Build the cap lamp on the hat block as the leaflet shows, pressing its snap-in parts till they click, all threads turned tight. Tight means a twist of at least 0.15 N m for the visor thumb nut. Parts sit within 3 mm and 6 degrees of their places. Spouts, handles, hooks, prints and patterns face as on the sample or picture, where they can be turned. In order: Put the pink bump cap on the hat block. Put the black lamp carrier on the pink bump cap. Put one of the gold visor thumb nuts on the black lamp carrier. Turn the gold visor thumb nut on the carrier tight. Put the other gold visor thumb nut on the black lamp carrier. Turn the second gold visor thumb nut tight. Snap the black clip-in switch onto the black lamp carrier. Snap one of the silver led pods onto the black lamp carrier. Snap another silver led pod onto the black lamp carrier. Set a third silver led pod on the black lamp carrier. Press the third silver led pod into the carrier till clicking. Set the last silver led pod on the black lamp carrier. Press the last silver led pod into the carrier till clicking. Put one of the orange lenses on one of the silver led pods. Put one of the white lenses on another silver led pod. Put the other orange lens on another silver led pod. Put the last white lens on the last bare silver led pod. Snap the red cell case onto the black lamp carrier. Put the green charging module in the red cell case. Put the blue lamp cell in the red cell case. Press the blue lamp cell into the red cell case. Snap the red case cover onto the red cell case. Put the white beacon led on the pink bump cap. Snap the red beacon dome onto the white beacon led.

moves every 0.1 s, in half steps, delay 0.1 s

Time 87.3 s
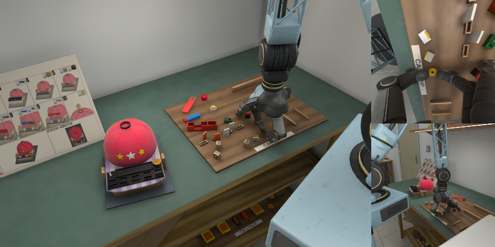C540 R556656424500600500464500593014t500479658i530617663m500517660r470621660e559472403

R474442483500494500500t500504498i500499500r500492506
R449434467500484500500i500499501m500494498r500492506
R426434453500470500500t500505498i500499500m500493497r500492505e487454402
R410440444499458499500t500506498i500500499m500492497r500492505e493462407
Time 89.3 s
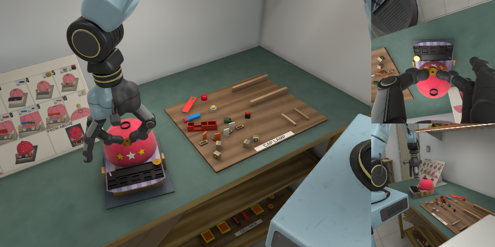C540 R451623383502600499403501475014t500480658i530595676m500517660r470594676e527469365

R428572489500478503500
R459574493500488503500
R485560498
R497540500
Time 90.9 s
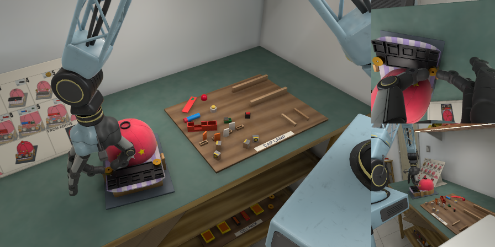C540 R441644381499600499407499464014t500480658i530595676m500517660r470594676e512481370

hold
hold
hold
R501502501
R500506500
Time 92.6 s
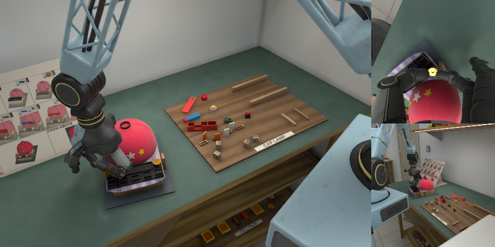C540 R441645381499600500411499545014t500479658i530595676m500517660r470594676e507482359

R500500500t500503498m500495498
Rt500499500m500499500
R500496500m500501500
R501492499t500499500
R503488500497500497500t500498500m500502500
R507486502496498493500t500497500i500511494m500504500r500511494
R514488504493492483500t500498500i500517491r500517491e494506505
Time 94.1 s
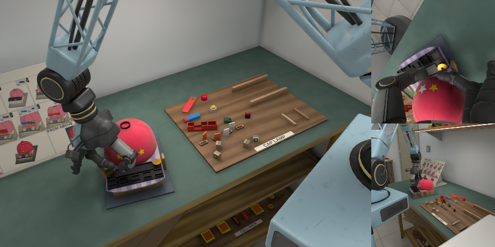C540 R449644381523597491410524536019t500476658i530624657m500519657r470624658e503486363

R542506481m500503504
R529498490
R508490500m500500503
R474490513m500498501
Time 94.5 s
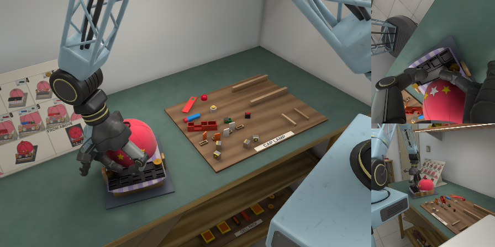C540 R455643379522597491410524536023t500476658i530624657m500523661r470624657e506483362

R449496521m500498499
R458512516
R480522504
R510516494
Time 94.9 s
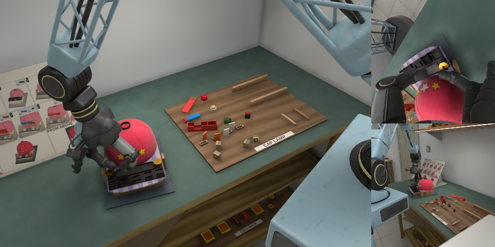C540 R447644382523597491410525536019t500476658i530624657m500519659r470624657e502487363

R531510483m500503502
R545508479
R546506480m500505504
R529496490m500504505
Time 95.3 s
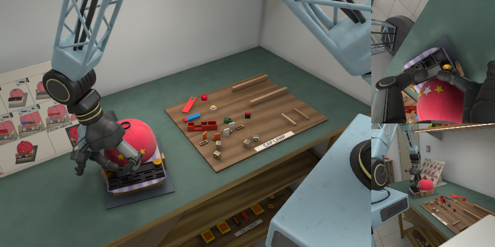C540 R452644379522597491410524536021t500476658i530624657m500520658r470624657e505484362

R507488499
R474490513
R452498521m500498499
R458512516m500498498
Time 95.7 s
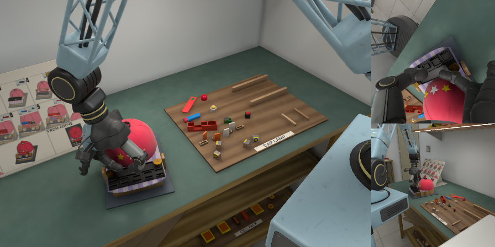C540 R451642380523597491410524536023t500476658i530624657m500523662r470624657e504485363

R480520504
R509516492
R531510483
R545508479m500504504
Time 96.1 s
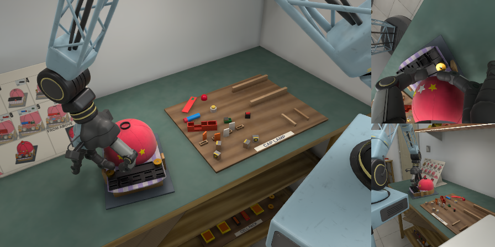C540 R448644381523597491410524536018t500476658i530624657m500518657r470624657e503486363

R546504480
R530496489m500504505
R510490499
R475490511
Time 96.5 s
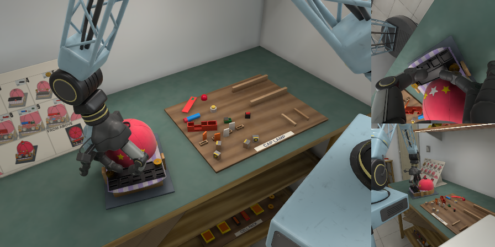C540 R455643379522597491410524536024t500476658i530624657m500524662r470624657e506483362

R452496521m500498499
R458512516m500498498
R480522504
R509516492
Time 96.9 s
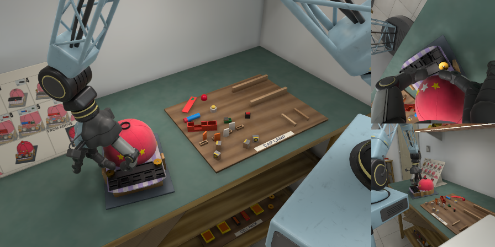C540 R447644382523597491410525536020t500476658i530624657m500520659r470624657e502488364

R531510483
R547508477m500503504
R546506480m500504505
R530496489
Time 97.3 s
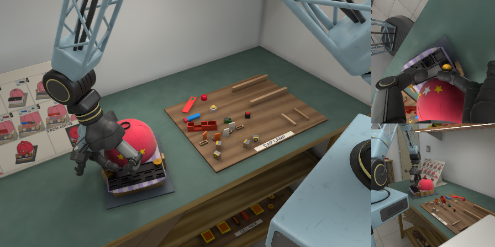C540 R452644379522597491410524536020t500476658i530624657m500520658r470624657e505484362

R508490500m500501503
R475490511
R452496521m500498499
R458512516m500498498
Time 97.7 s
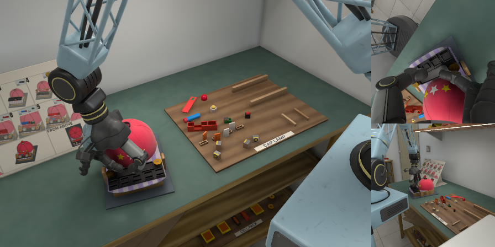C540 R451642380523597491410524536023t500476658i530624657m500523662r470624657e504485363

R480522504
R510516491
R532510482
R545508479m500504504
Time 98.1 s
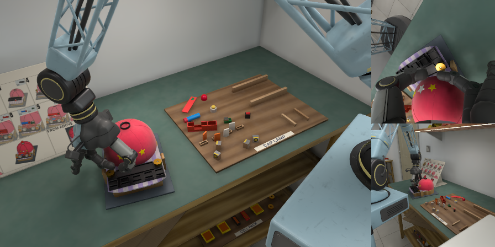C540 R448645381523597491410524536018t500476658i530624657m500518657r470624657e503486363

R546506480
R530496489m500504505
R507490499
R475490511
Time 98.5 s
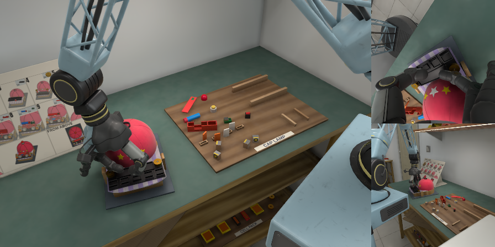C540 R455644379522597491410523536024t500476658i530624657m500523662r470624657e506483362

R452496521m500498499
R462500518m500498498
hold
hold
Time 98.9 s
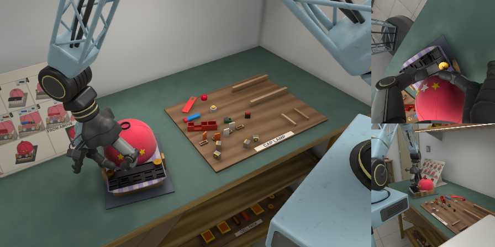C540 R448643382523597491410525536022t500476658i530624657m500522661r470624657e503486364

hold
hold
R494510500500496500500
R493520501500492500500
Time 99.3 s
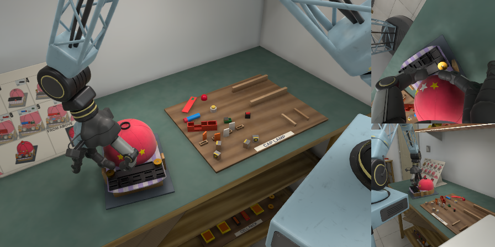C540 R448643382523597491410525536022t500476658i530624657m500521660r470624657e503487364

R507518496
R531510486
R546506480m500504504
R545504481m500504505
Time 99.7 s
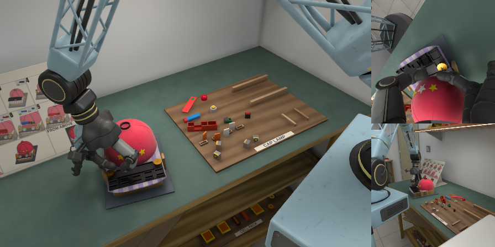C540 R450645381523597492409524533019t500476658i530624657m500519657r470624657e504485363

R529496490499500499500m500504504
R508488500m500502503
R475490511m500499501
R449496518m500498499
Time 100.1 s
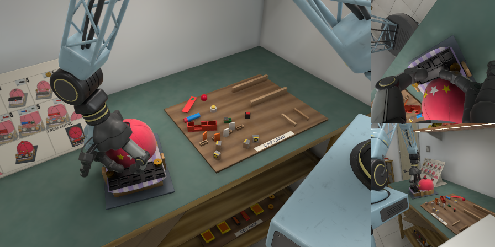C540 R454643380522597492408524533024t500477658i530624657m500523662r470624657e506484363

R455512513m500498498
R479522503e476522497
R510516494m500499499
R532510485m500502502
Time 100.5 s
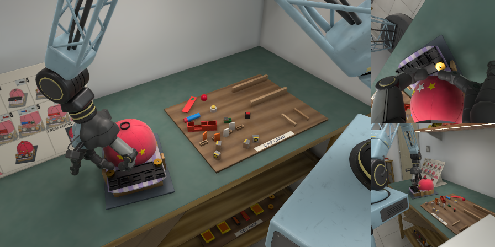C540 R447645382523597491409524533019t500476658i530624657m500519657r470624657e502488363

R546508480m500503504
R546504483
R530496492m500504505
R508488500
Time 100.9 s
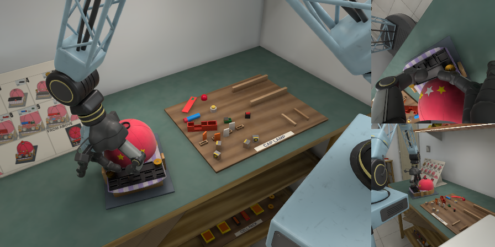C540 R454644379522597492408523533023t500476658i530624657m500523660r470624657e506484362

R475490511m500499501
R451496520m500498499
R458512516m500498498
R480522504
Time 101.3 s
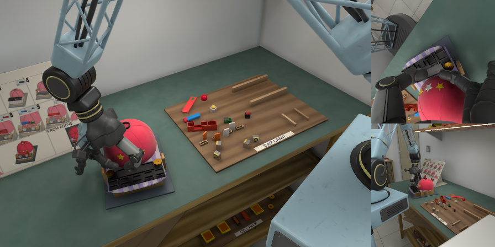C540 R448643382523597492409524533022t500476658i530624657m500522662r470624657e503487363

R512516492
R532510485
R546508480m500503504
R545504481
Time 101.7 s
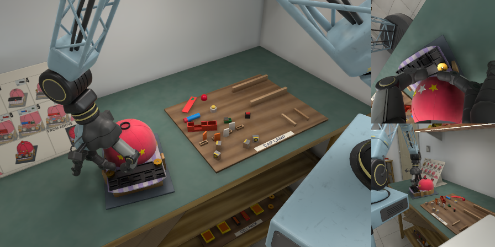C540 R450645381522597492409524533019t500476658i530624657m500519657r470624657e504486363

R529496490m500504505
R508488500
R477490513
R452496518m500498499
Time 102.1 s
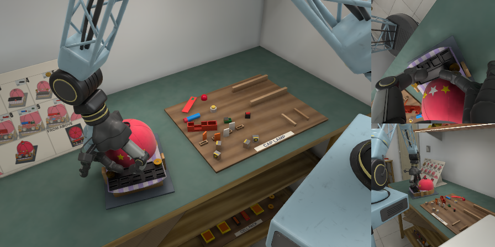C540 R454643380522597492409524533023t500476658i530624657m500523662r470624657e506484363

R457512514m500498498
R479522503
R510516494
R532508485
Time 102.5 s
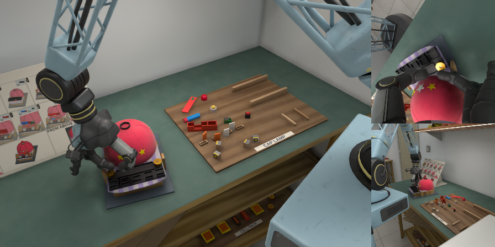C540 R447644382523597492409525533019t500476658i530624657m500518658r470624657e502488364

R546508480m500503504
R546506480m500504504
R530496492m500504504
R508488500m500502503
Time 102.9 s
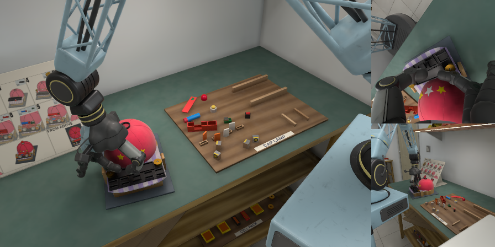C540 R454644379522597492408523533023t500476658i530624657m500523660r470624657e506484362

R475490511
R452496518m500498499
R457512514
R479522503
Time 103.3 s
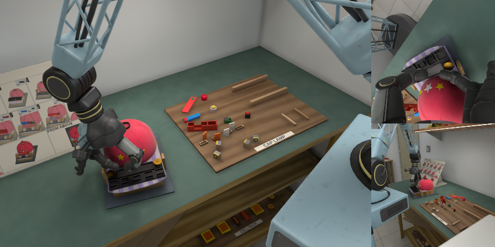C540 R448643382523597492409524532023t500476658i530624657m500523661r470624657e503487364

R509516492
R532508485
R546508480
R548506482m500503504
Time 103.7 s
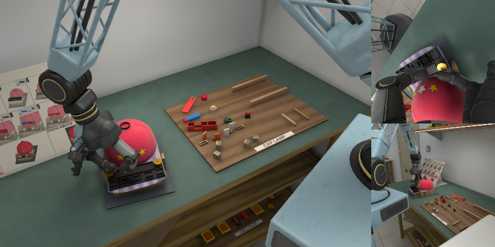C540 R450645381522597492409524533019t500476658i530624657m500519657r470624657e504486363

R532496491m500503504
R508488500
R474490513m500500502
R451496520m500499500
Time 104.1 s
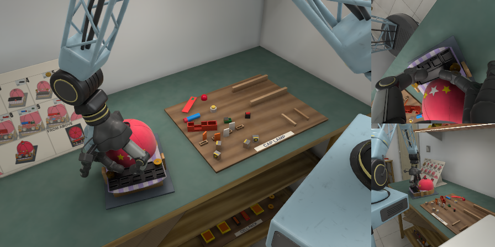C540 R454643380522597492409524533023t500476658i530624657m500522662r470624657e506484363

R457512514m500499499
R479520503m500498498
R509516492
R532510485m500503502
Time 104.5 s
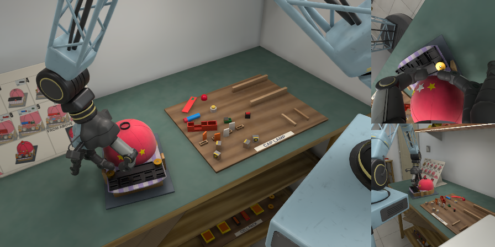C540 R447644382523597492409525533019t500476658i530624657m500518658r470624657e502488364

R548508479
R546504480m500504504
R529496490m500504504
R507488499m500502503
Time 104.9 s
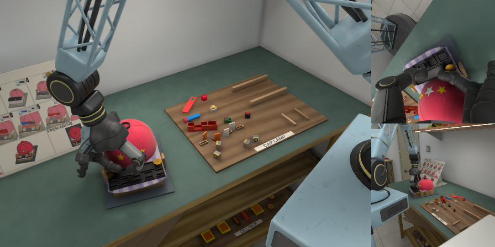C540 R454644379522597492408523533022t500477658i530624657m500522660r470624657e506484363

R475488511
R454494520m500498500
R461500516m500498499
hold
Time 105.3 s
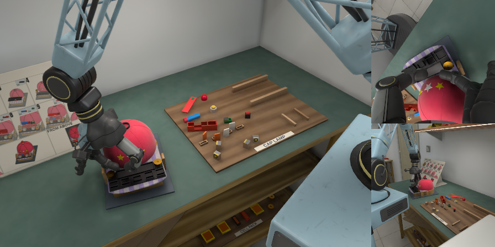C540 R450643381523597492409524532023t500476658i530624657m500523662r470624657e504485363

Rm500499499
Rm500499499
hold
R497506500
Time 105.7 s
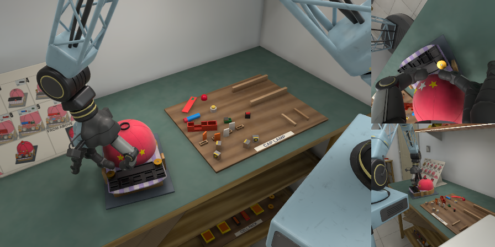C540 R448643382523597492409525532022t500476658i530624657m500521660r470624657e503487364

R496516498500496500500
R505520493
R523512487
R542506481
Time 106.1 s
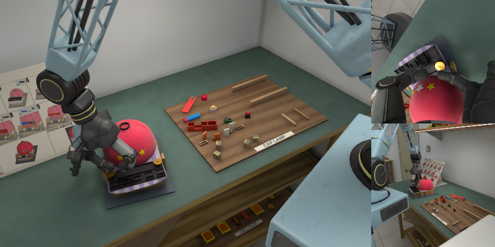C540 R448645382523597492408524531020t500476658i530624657m500520658r470624657e503487364

R547504477m500502503
R535500485
R517490493
R488486505
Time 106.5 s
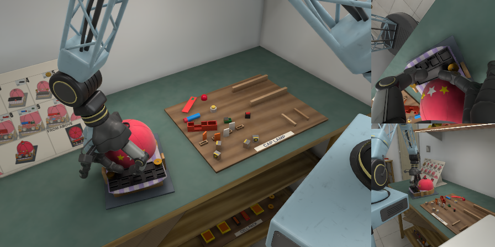C540 R455644379522597492408524531023t500476658i530624657m500523661r470624657e506484363

R458490516m500498500
R451504517
R465518509m500499499
R497520497
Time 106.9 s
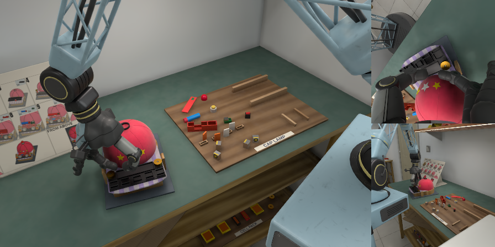C540 R448644382524597492408525531021t500476658i530624657m500521661r470624657e502488364

R522512489
R541508483m500503503
R548506482m500504504
R540500488m500504505
